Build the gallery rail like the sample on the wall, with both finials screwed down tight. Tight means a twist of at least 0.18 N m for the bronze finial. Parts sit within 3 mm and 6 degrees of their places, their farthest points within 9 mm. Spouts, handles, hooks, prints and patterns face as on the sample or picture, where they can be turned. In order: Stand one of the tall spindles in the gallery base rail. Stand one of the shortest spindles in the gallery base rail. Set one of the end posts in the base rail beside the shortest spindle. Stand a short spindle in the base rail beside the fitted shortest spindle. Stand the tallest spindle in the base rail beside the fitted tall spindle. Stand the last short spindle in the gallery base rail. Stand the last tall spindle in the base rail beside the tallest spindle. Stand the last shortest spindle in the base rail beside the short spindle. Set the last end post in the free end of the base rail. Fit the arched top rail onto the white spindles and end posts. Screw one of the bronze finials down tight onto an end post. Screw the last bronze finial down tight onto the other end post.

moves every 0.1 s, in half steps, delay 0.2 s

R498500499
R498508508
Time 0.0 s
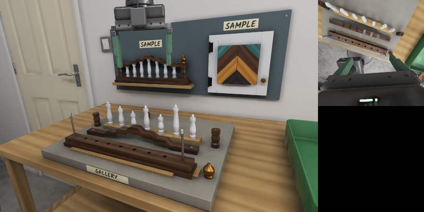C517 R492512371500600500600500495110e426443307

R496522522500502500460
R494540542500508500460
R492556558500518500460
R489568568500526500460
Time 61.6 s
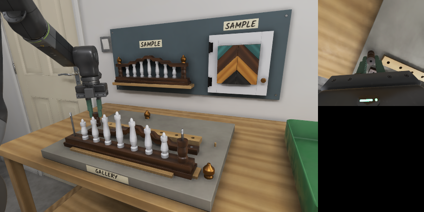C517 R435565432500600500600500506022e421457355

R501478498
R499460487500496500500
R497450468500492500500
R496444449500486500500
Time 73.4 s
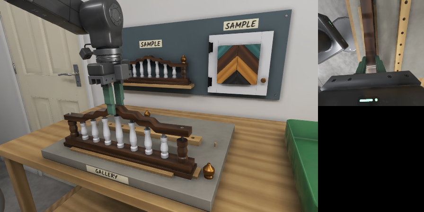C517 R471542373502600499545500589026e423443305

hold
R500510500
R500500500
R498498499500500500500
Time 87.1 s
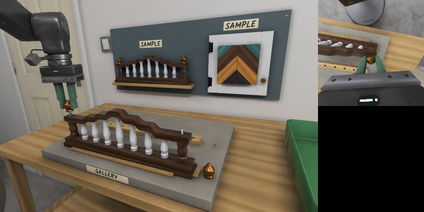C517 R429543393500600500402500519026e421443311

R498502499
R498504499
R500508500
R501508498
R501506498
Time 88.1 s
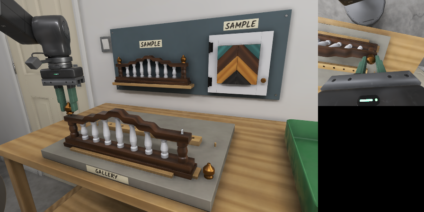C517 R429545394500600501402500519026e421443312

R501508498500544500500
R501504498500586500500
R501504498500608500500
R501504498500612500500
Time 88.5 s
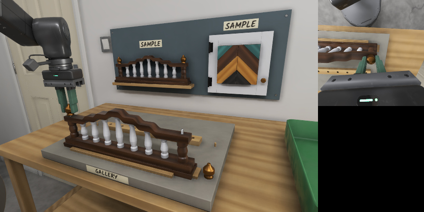C517 R429546394500600501409500541026e421443312

R499504498500610500500
R499504498500610500500
R499502498500610500500
R499502498500612500500
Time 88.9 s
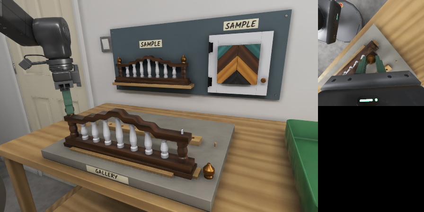C517 R429546394501600500467500595026e421443313

R498502499500612500500
R498502499500610500500
R498502499500610500500
R498502499500612500500
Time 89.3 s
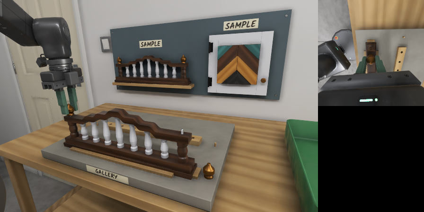C517 R429546393501600500548500588026e421444313

R500502500500612500500
R500502500500610500500
R500502500500610500500
R500502500500612500500
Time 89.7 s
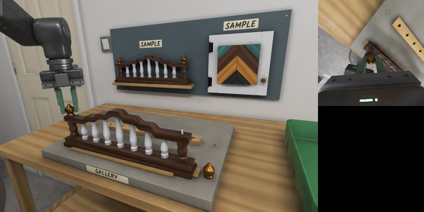C517 R429546393500600499597500525026e421444313

R500502500500612500500
R500502500500610500500
R500502500500610500500
R500502500500612500500
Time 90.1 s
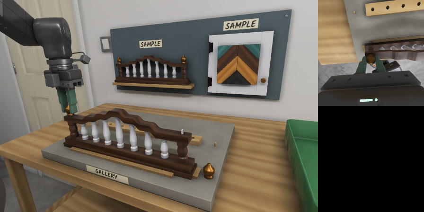C517 R429547393500600499584500446026e421444313

R500502500500612500500
R501502498500610500500
R501502498500610500500
R501502498500612500500
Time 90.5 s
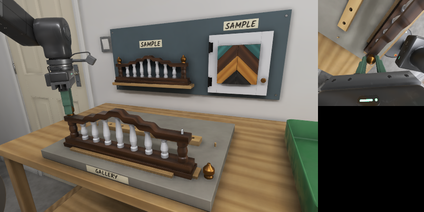C517 R429547393499600500517500401026e421444313

R501502498500612500500
R501502498500610500510
R501502498500610500507
R501502498500604500500
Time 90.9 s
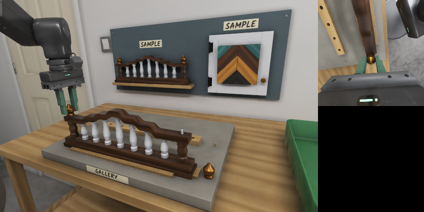C517 R429547394500600500439500421026e421443313

R501502498500566500500
hold
hold
hold
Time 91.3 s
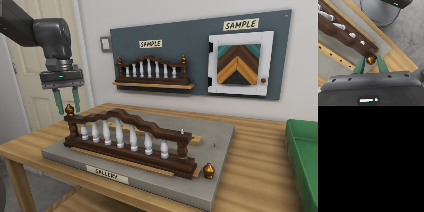C517 R429547394500600500405500468033e421444313

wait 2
R500500500500454500500
R501498498500408500500
R501498498500392500500
R500500500500390500500
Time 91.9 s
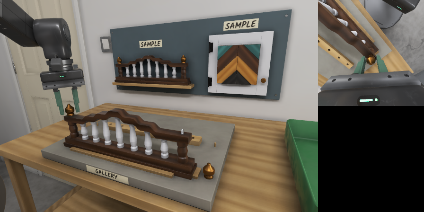C517 R429547394500600500415500447033e421443313

R500500500500388500500
R500500500500388500500
R501498498500388500500
R501498498500390500500
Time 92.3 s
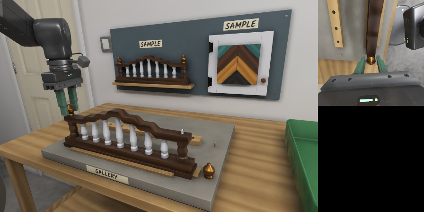C517 R429547394500600500482500402033e421444313

R500500500500390500500
R500500500500388500500
R498500499500388500500
R499498498500390500500
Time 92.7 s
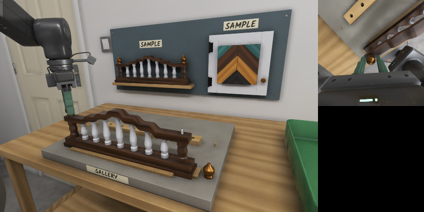C517 R429547393500600500561500420033e421444313

R501498498500390500500
R502500501500388500500
R500500500500388500500
R500500500500390500500
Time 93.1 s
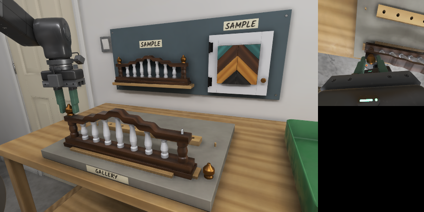C517 R429547393500600499600500492033e421444313

R501498498501390498500
R501498498501388498500
R500500500500388500500
R500500500500390500500
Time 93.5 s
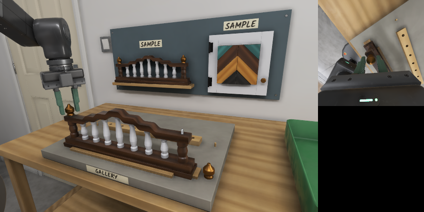C517 R429547393501600500573500568033e421444313

R500500500500390500500
R501498498500388500500
R501498498500388500500
R500500500500390500500
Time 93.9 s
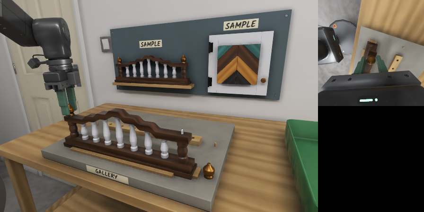C517 R429547393501600500498500600033e421443313

R500500500500390500500
R500500500500388500481
R501498498500388500500
R501500498500396500500
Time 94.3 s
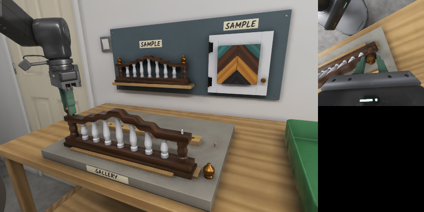C517 R429547394500600500425500566033e421443313

R500500500500436500500
R500500500500478500500
hold
hold
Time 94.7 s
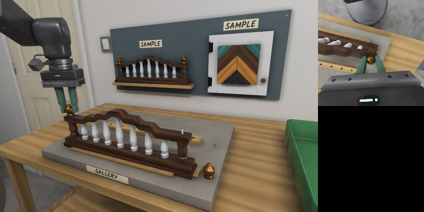C517 R429547394500600500401500512026e421443313

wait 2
R500500500500546500500
R500500500500592500500
R500500500500610500500
R500500500500610500500
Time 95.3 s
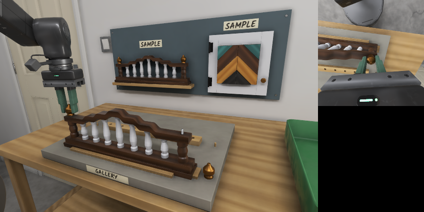C517 R429547394500600500406500534026e421443313

R501500498500610500500
R501500498500612500500
R501500498500612500500
R500500500500612500500
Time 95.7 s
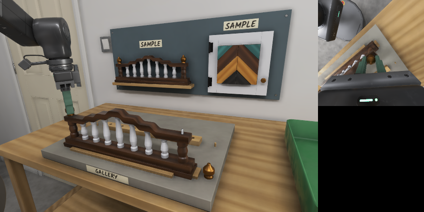C517 R429547393500600500462500592026e421443313

R500500500500612500500
R501500498500610500500
R501500498500610500500
R501500498500612500500
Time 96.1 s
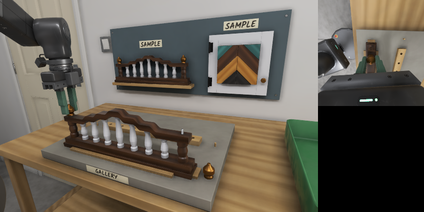C517 R429547393500600500543500590026e421444313

R501500498500612500500
R500500500500612500500
R500500500500612500500
R498500499500610500500
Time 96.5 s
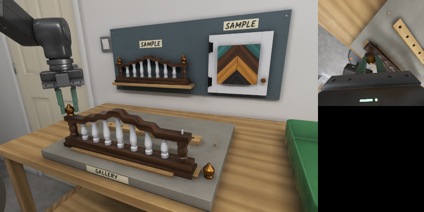C517 R429547393500600499596500528026e421444313

R499500498500610500500
R500500500500612500500
R500500500500612500500
R500500500500612500500
